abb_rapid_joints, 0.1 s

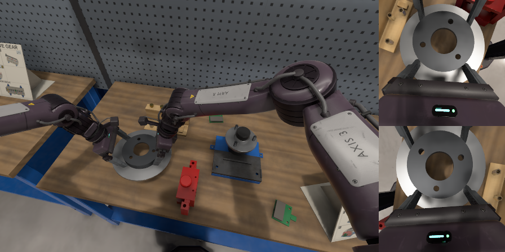R joints 92 -2 -123 70 -37 19 -103, 512 131 115, -3 39 -92, 100 7 0, 109. L joints 95 58 -124 92 -43 23 -138, 502 253 119, 4 -46 -89, -100 -9 0, 110. Torso joints 864. Base. Head 0 50. Camera 139 5 720, 63 0 -78, 0 -100 0
T_ROB_R: MoveAbsJ [92.1,-1.7,-122.7,69.6,-36.6,19.3,-103.4], vmax, fine, tool0;
T_ROB_R: g_MoveTo 109.4;
T_ROB_L: MoveAbsJ [95.2,58.0,-123.7,91.5,-42.6,22.9,-137.8], vmax, fine, tool0;
T_ROB_L: g_MoveTo 109.6;
Set_torso [864.5];
Set_base [0.0,0.0,0.0];
Set_head [0.0,50.4];

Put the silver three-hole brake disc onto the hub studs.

T_ROB_R: MoveAbsJ [94.3,1.5,-119.3,74.2,-34.5,18.6,-102.2], vmax, fine, tool0;
T_ROB_R: g_MoveTo 100.0;
T_ROB_L: MoveAbsJ [96.5,58.7,-121.0,95.4,-41.8,24.1,-135.7], vmax, fine, tool0;
T_ROB_L: g_MoveTo 100.0;
Set_torso [865.5];
